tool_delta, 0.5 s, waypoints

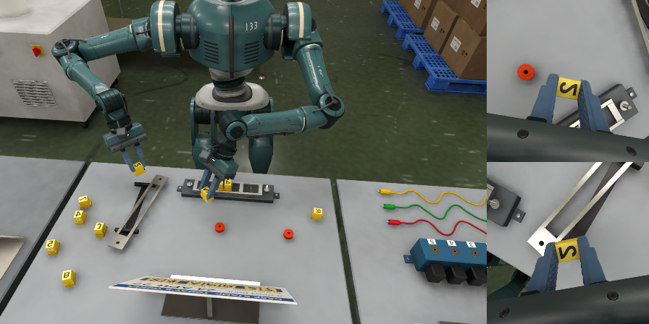R -316 711 688, 24 92 -31, -79 0 -61, 25. L -93 710 590, -36 88 -32, -67 0 74, 25. Base. Camera 822, 1 71 71, 100 -2 0

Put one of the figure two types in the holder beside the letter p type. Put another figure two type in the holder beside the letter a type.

R585388537528500435476 L406484450468500560476 B500500500
